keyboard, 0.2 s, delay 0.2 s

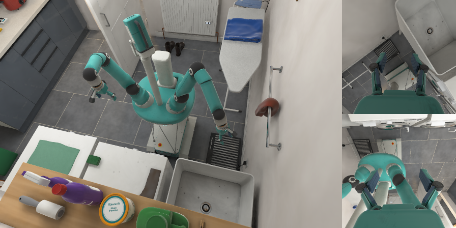R -514 990 659, 0 100 0, -97 0 26, 96. L 216 1219 443, 26 91 -31, -79 1 -62, 63. Camera 2321, -10 88 47, 99 11 0

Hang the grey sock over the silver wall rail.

L> a43 f12 s16 e5
